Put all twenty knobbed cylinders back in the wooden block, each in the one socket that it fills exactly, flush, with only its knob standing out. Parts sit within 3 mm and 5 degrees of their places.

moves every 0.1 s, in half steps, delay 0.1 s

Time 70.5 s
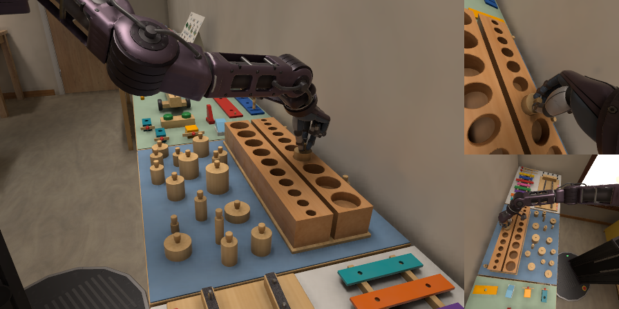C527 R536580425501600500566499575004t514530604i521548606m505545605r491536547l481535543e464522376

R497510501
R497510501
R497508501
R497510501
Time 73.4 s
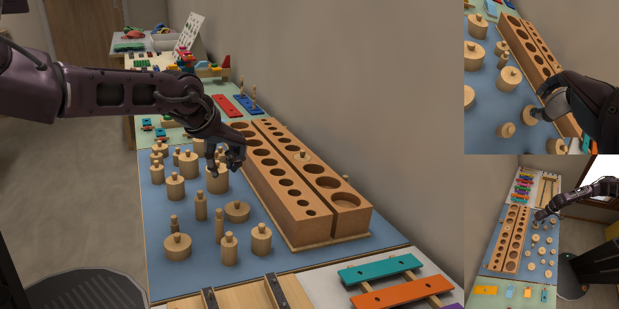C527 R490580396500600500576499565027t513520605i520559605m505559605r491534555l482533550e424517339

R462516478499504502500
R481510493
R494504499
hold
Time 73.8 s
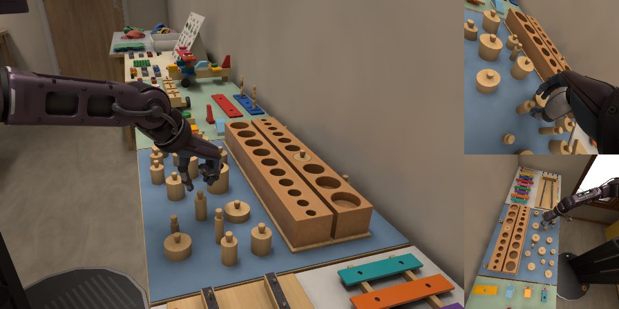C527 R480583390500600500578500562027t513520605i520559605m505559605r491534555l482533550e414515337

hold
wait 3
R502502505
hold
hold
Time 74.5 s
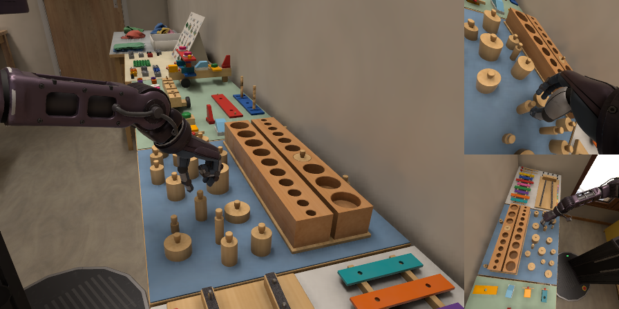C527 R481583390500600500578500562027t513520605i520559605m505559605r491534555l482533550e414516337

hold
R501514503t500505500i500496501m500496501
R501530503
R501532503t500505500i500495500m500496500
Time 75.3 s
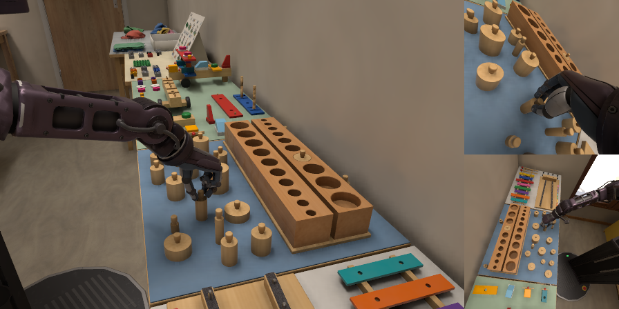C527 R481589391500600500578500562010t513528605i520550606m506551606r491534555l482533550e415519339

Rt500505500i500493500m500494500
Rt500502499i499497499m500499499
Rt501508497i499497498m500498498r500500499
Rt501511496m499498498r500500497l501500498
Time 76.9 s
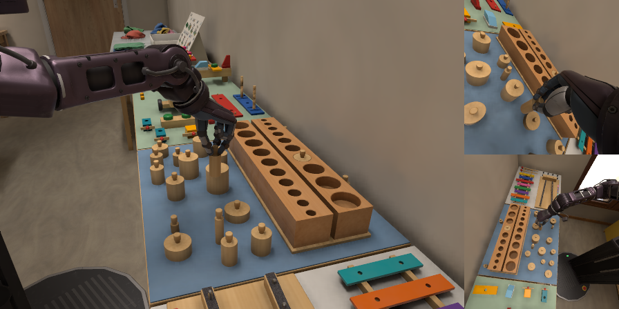C527 R489570405500600500578500562005t513530605i521546605m505549605r492535548l482534544e423519341

R554478601
R554484601
R554488601
R554490601
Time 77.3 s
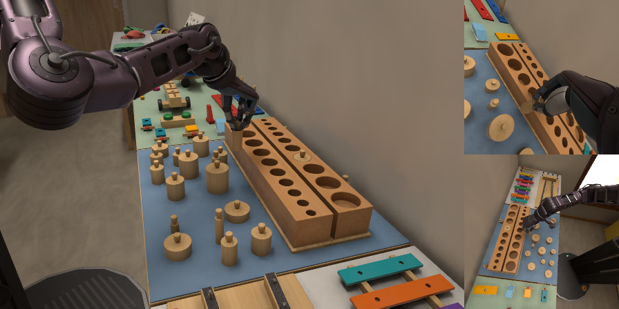C527 R500566425499600500578501562005t513530605i521546605m505549605r492535548l482534543e441526355

R556492602
R556494602
R554498601
R554502601
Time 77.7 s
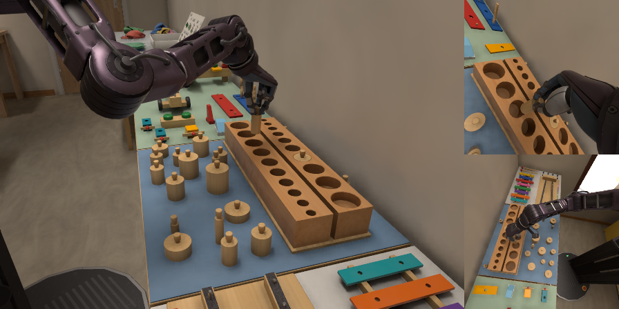C527 R512565446499600499578501562005t513530605i521546605m505549605r492535548l482534543e454530374

R551506598
R546512591
R532520566
R518524540
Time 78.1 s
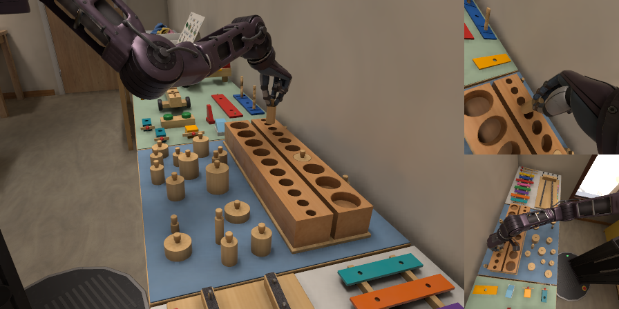C527 R522567465499600499578501562005t513530605i521546605m505549605r492535548l482534543e462530396

R505518516
hold
hold
R498500499501500498500
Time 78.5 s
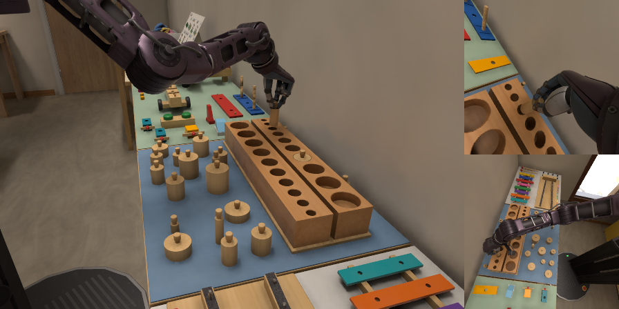C527 R524570468499600500578501562005t513530605i521546605m505549605r492535548l482534543e463529402

hold
hold
R497498501
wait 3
R496498498
hold
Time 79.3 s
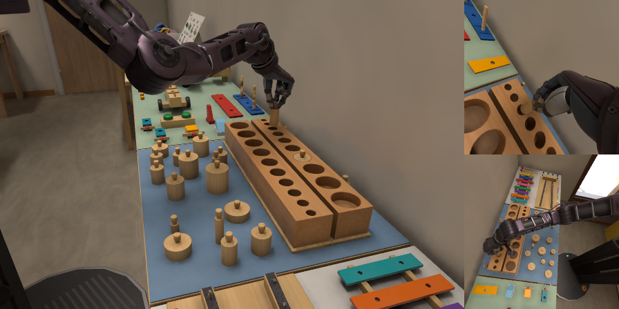C527 R524570468500600500578500562005t513530605i521546605m505549605r492535548l482534543e462530402

R496498498
hold
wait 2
R496500500501500498500
R492504503500500496500
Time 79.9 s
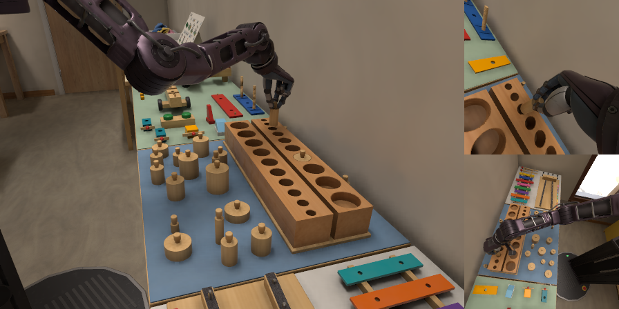C527 R524570468500600500578500562005t513530605i521546605m505549605r492535548l482534543e462530402

R491506504501500494500
R494508504
R496510500
R498512499501500498500
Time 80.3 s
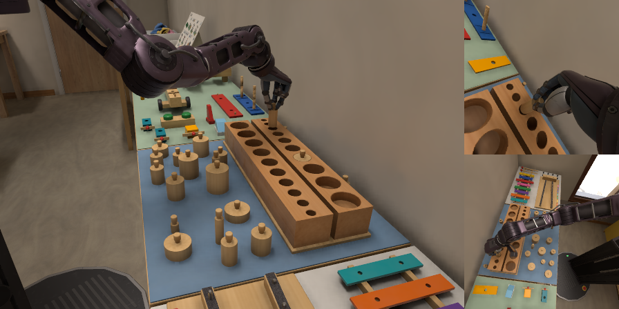C527 R523571468503600501578497562005t513530605i521546605m505549605r492535548l482534543e461531401

R498512499
R497510501
R497510501
R497510501
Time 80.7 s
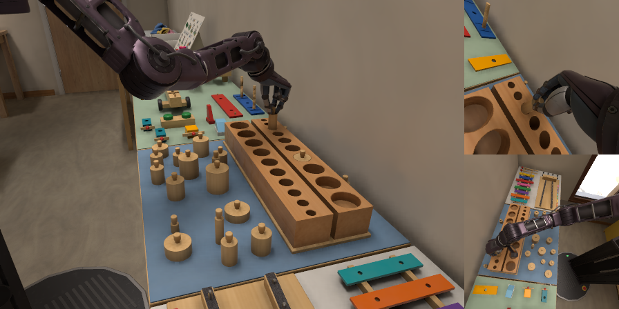C527 R523574468504600501578496562005t513530605i521546605m505549605r492535548l482534543e460532401

R498510499
R498510499
R497510501
R497510501
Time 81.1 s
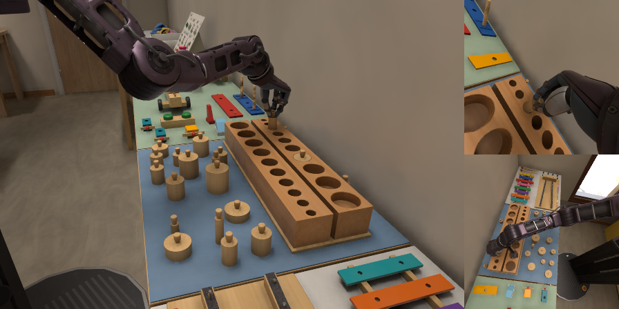C527 R523576468504600501578496562005t513530605i521546605m505549605r492535548l482534543e460532402

R499510502
R497512501
R497510501
R497512501
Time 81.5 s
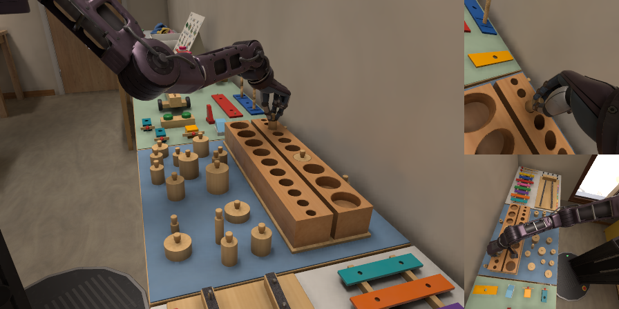C527 R523579468504600501578496562005t513530605i521546605m505549605r492535548l482534543e459532402

R497510501
R497510501
R498510499
R498510499
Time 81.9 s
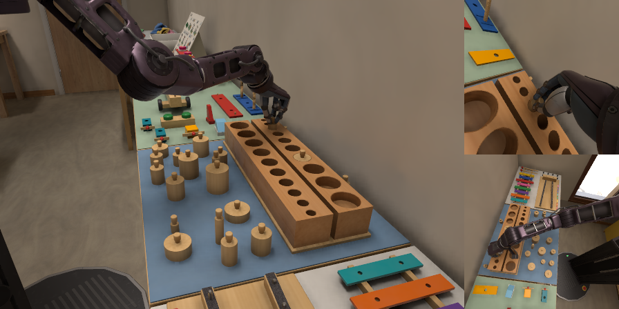C527 R523581468504600501578496562005t513530605i521546605m505549605r492535548l482534543e459533403

R497510501
R497510501
R497510501
R497506501
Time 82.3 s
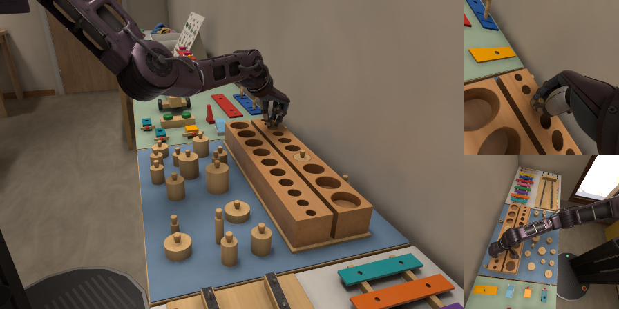C527 R523583468504600501578496562005t512530605i521546605m505549605r492535548l482534543e458533403

hold
hold
Rt500505499i499498500m500497499
R499500502500498500500t500501500i500499500m500499500
R499498502t500498500i500502500m500502500
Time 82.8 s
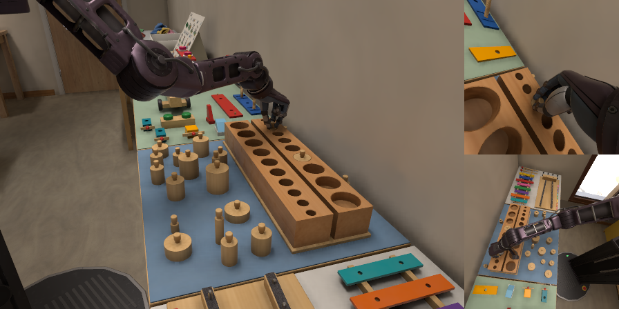C527 R523584468504600501578496562005t512530605i521546605m505549605r492535548l482534543e458533404

R498492499t500496500i500504500m500504500
R498478499t500491500i501512500m500509500r500500501l500500501
R494462499500498500500t500490500i500512500m500510500l500500503
R469460491500488500500t500493500i499509500m500506500r500499505l500499502
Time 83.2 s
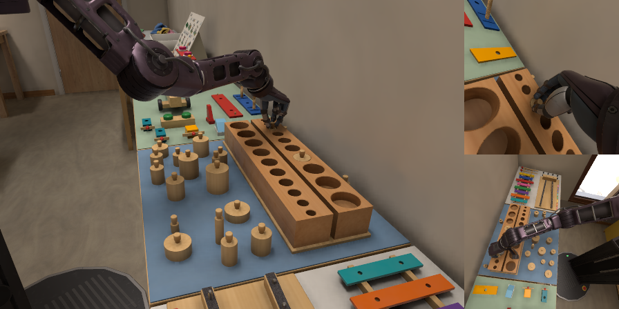C527 R523582468503600501577497563013t512526605i521550606m505553606r492535548l482534544e459533403

R438468480498478499500i499503500l500499505
R412482471497470501500l500499503
R398492466499466502500r500500502l500500503
R392502465499464502500r500500502
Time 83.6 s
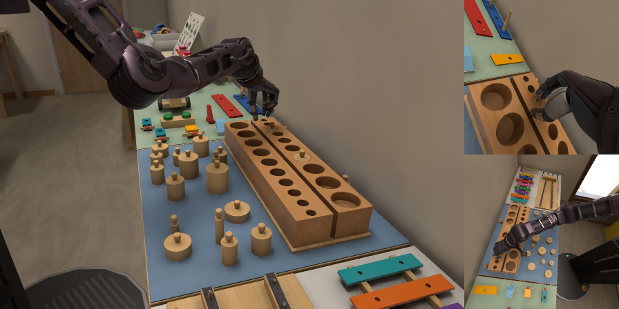C527 R512576465504600501569497573027t512519605i520559606m505559606r492534553l482533548e457534392

R391506467499462502500t500501500l501500501
R391510467498462504500r500500502
R392512465498462504500r500500501
R392514465498464504500
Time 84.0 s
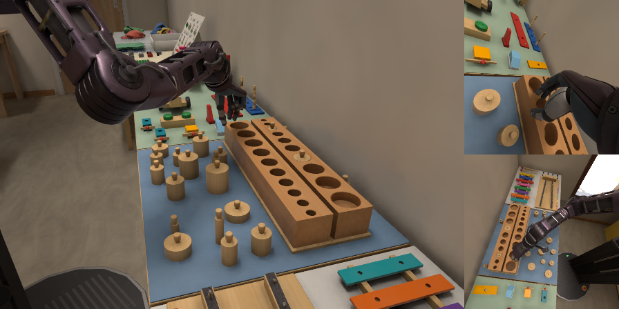C527 R490577458503600501547498588027t512520605i520559606m505559606r492534555l482533550e451533376

R394514466499464502500
R391516467499462502500
R393518468499462502500
R397520468498464504500
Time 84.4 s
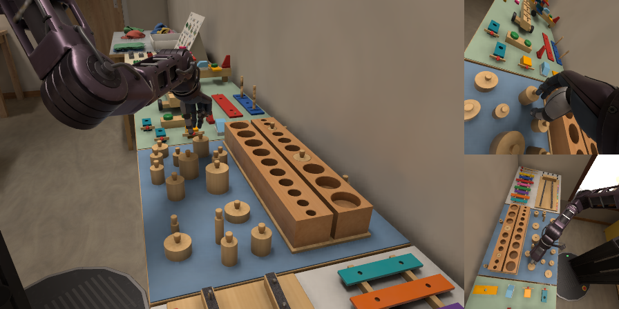C527 R469580450502600501523499597026t512520605i520559606m505559606r492534555l482533550e446530364

R407522471498468504500e481488468
R432524479499476502500
R456522489500486500500
R479514496500494500500
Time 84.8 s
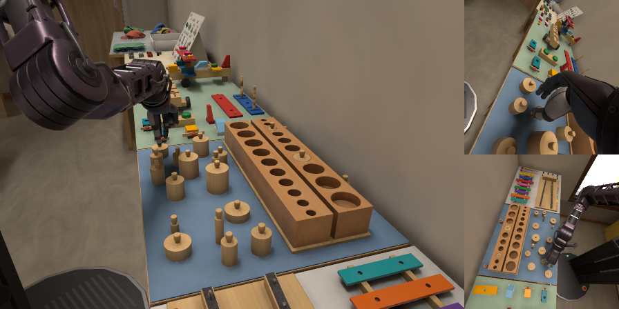C527 R450584444500600500501500600026t512520605i520559606m505559606r492534555l482533550e442527357

R492506498499498502500
hold
hold
hold
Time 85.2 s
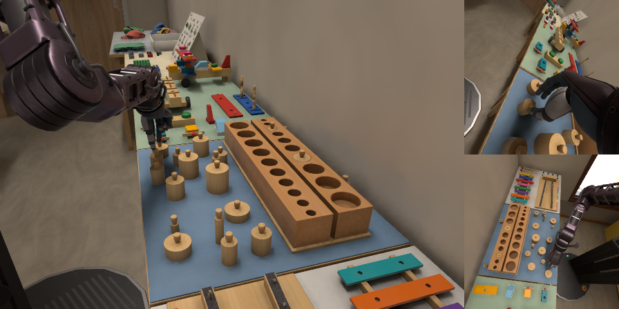C527 R448586443500600500498500600026t512520605i520559606m505559606r492534555l482533550e442527356

hold
hold
R501502503
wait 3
R500516504t500506500i500494500m500494500
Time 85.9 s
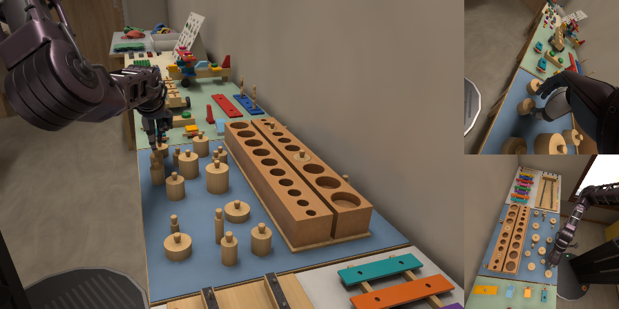C527 R448586444500600500498500600026t512520605i520559606m505559606r492534555l482533550e442527357

R500530504
R501530503t500506500i500493500m500494500
R500520500t500506500i500493500m500494500
R499510502t500506500i500493500m500494500
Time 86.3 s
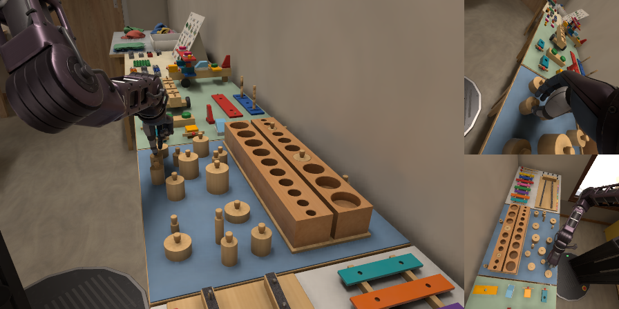C527 R448591444500600500498500600015t512525605i520553606m505554606r492534555l482533550e441529358

R499504502t500506500i500493500m500494500
Rt500501499i499497499m500494499
Rm500494499
Rt501506498i499495498m500498499
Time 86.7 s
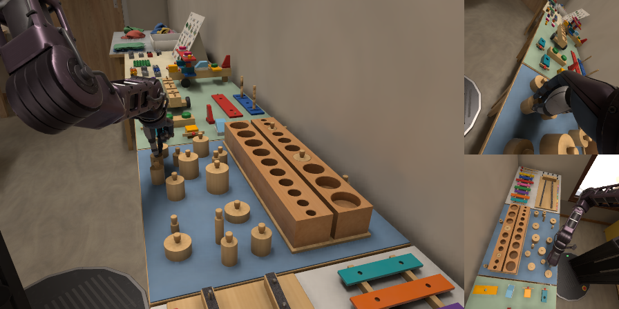C527 R448592444500600500498500600006t512529605i521548607m505547606r492534555l482533550e441529358

Rt502512497i499493499m500498499r500500498l500500499
Rt501511498i499494499m500500499l500500498
Rm500498499r500500497
Rl500500498
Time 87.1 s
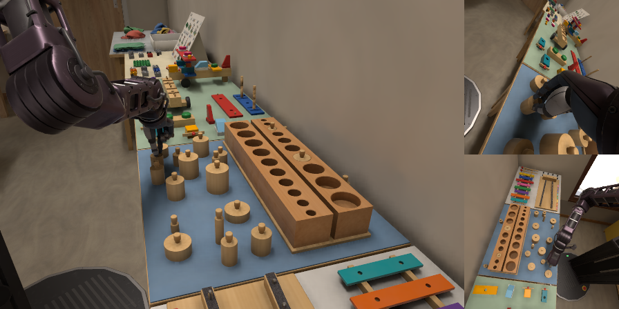C527 R448592444500600500498500600005t512530605i521547607m505546606r492534554l482533549e441529358

Rr500500498l500500498
R499498502
R499482502
R503462499r500501499l500501499
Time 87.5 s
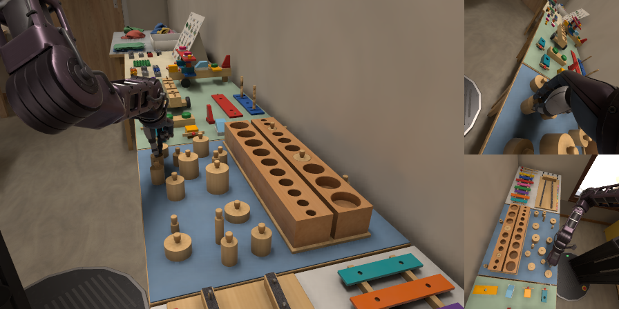C527 R448592444500600500498500600005t512530605i521547607m505547606r492533552l482533546e441529358

R512436495500502500500
R526420489500506500500
R547420479500512500500r500501499
R563432469500516500500t502509497m500496498
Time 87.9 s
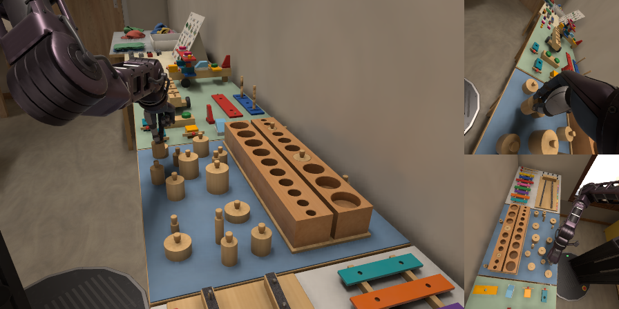C527 R451580442500600500500500600005t512530605i521547607m505547606r492534551l482534546e445524355

R578448461500520500500t502510497i498493498r500501498l500501499
R588464459500522500500t502511496i498493497e528432472
R594480456500522500500t502510497l500501499e523440478
R595492454500522500500t502508498i499494498e520446483
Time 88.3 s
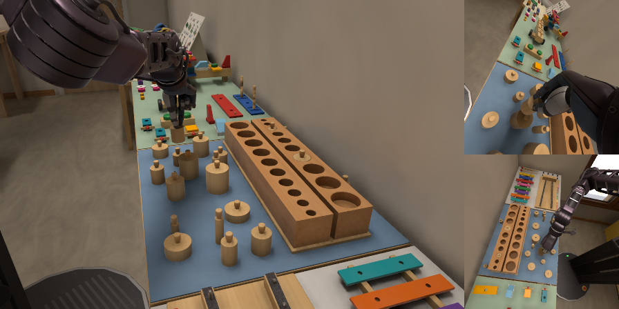C527 R466569435500600500514500599004t512530605i521547607m506547606r492535549l482534545e452510348

R596498452498524499500m499497498
R595502454498524499500l501499500
R595506454498524499500t502509497
R595508454498524499500m500498499
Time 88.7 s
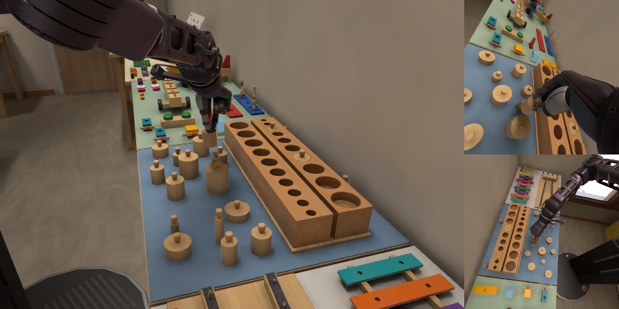C527 R486568425499600500530500596004t512530605i521547607m505546605r492535549l482535544e456500346

R596508452501524498500t502509497i498493497
R596508452501524498500t501510497i497492497
R592510455498522499500m500497499l500501499
R583512459498520499500r499500499
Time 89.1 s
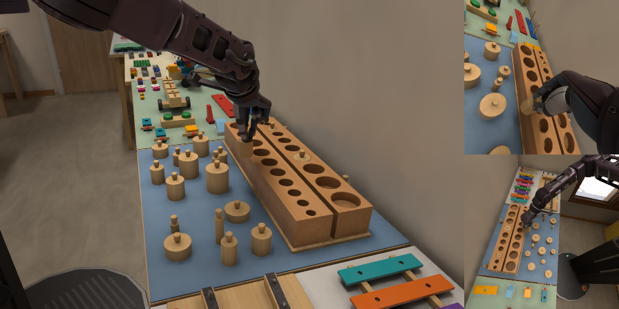C527 R506570415499600501545500589004t512530605i521547606m505546605r492535549l482534544e460496347

R560514470498516499500t502510497i498492497
R537514481498510499500
R517508493
R503502499501502498500t502508498i499493498m500499500
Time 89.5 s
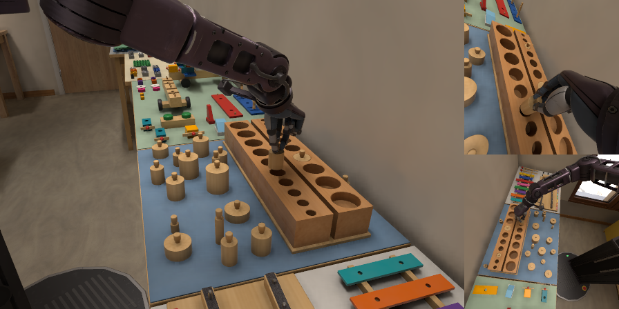C527 R520572408499600500555500584004t512530605i521547606m505546605r491535548l482535543e461501351

Rr500500501l500500501
Ri498493498
Rm500498499l500499501
hold
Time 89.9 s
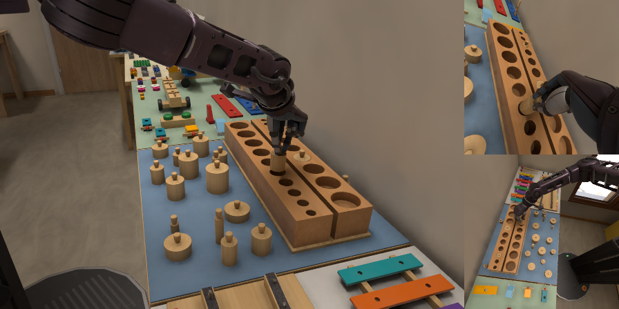C527 R520573408500600501556500583004t512530605i522547606m505546605r491535549l482535544e461502351

R499500502
hold
hold
hold
R497502501503500499500
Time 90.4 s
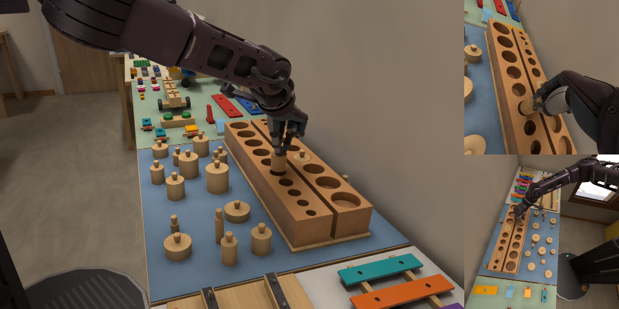C527 R520573408500600500556500583004t512530605i521547607m505546605r491535549l482534545e461502351

R497506501505500498500
R498508499505500498500
R498510499
R499510502
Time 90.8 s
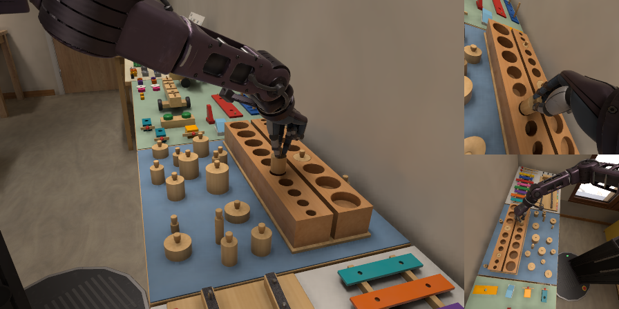C527 R520574408501600504556497583004t512530605i521547607m505546605r491535549l482534545e460503351

R498510504
R498510504
R497510501
R497510501
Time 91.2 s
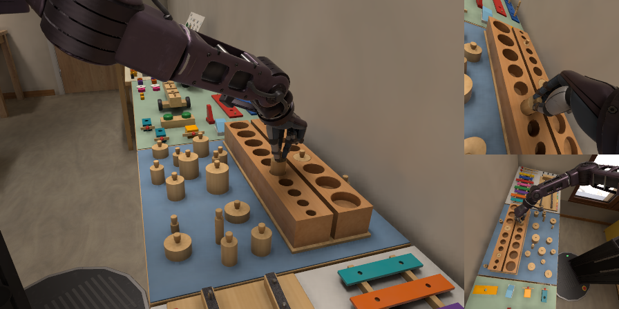C527 R520577408501600504556496583004t512530605i521547607m505546605r491535549l482534545e459506352

R499510502
R499510502
R499510502
R497510501
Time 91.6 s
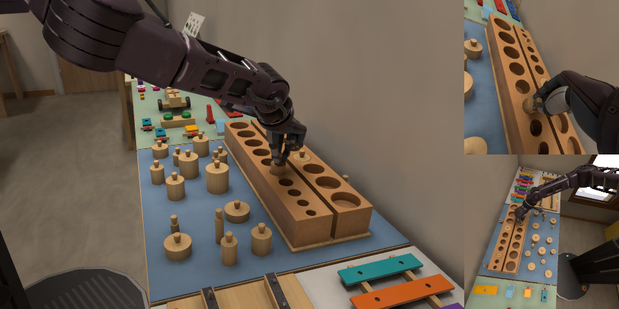C527 R520579408501600504556497583004t512530605i521547607m505546605r491535549l482534545e459508353

R497510501
R499510502
R499510502
R499510502
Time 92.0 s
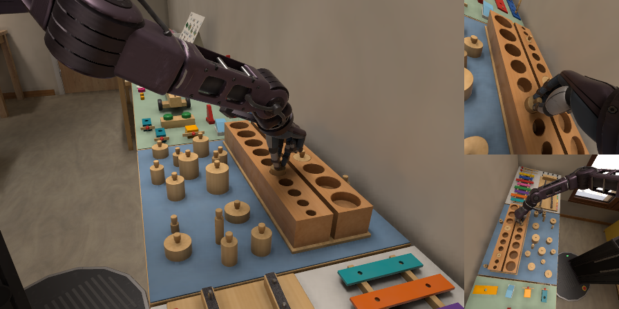C527 R520581408501600504556496583004t512530605i521547607m505546605r491535549l482534545e458510354

R497510501
R497510501
R499510502
R499506502i498492497m500499500r500500501
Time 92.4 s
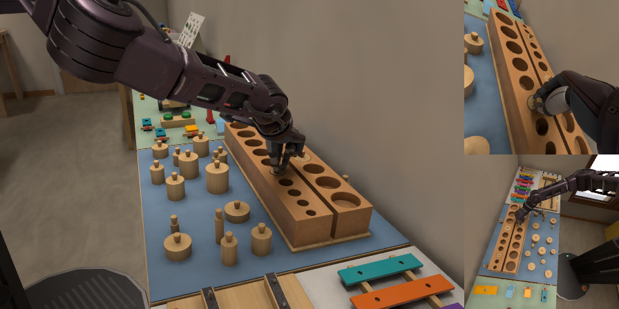C527 R520584408501600504556497583004t512530605i521547607m505546605r491535549l482534545e458511355

hold
R499498502t502509497
Rr500500499
hold
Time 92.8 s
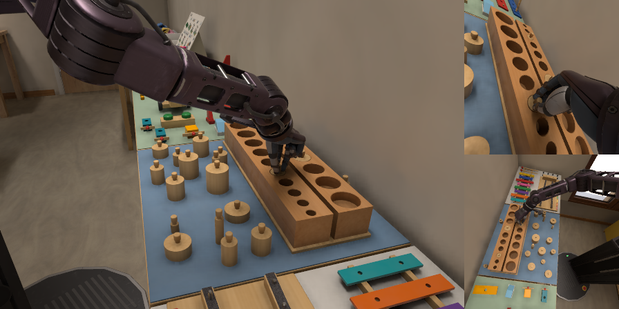C527 R520584408501600504556497583004t512530605i521547606m505546605r491535550l482534545e458512355

hold
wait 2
R497498501500498500500t501505499i498496499
Rt500501500i500499500m500499500
R499496502500498500500t500498500i500502500m500502500
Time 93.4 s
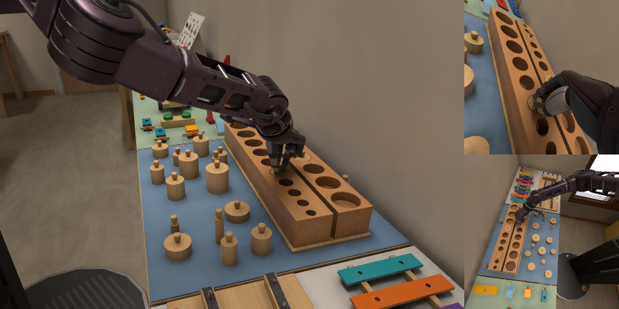C527 R520584408501600504555496583004t512530605i521547606m505546606r491535549l482534545e458512355

R499492502t500496500i500504500m500504500
R499476502t500491500i500511500m500510500r500500501l500500501
R493462496500502500500t501489499i499513498m500513499r500500503l500499503
R470464485498508499500t501493500i499508499m500509500
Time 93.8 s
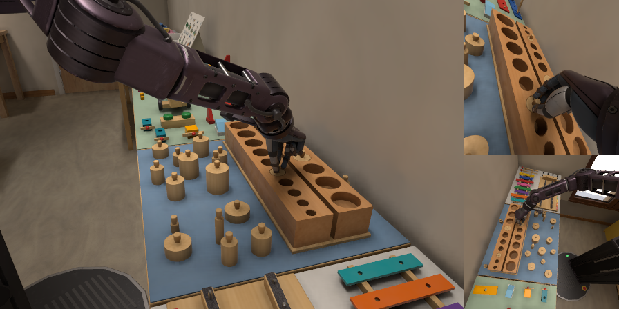C527 R520582408501600504555496584013t512526605i521552607m505550606r491535549l482534545e458510354

R443476471498514499500t501498500i499503499r500500503l501499503
R416496462499518502500l501500503e461446440
R399512456501522503500t500501500r500500502l501500501e424494441
R396522449499526502500i500499500l500500501
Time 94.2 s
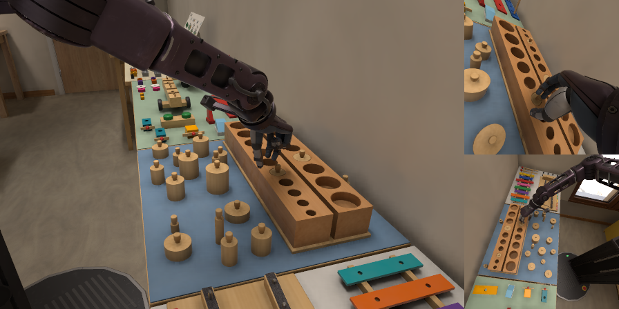C527 R511577402501600503561497579028t513519605i520560605m505559605r491535553l482533548e455499344

R396526445497528501500r500500501l500500501
R399528447497526501500
R398532448496526503500r500499501
R402534450496524503500
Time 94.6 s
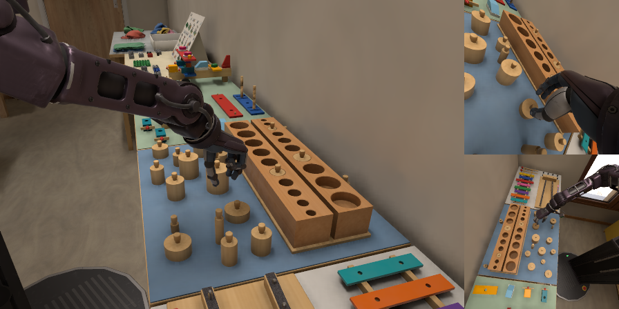C527 R489582391501600502575498566027t513520605i520559605m505559606r491535554l482533550e428508335

R409534454497522501500
R430530465499516502500r500499501
R455524479499512502500
R479516492
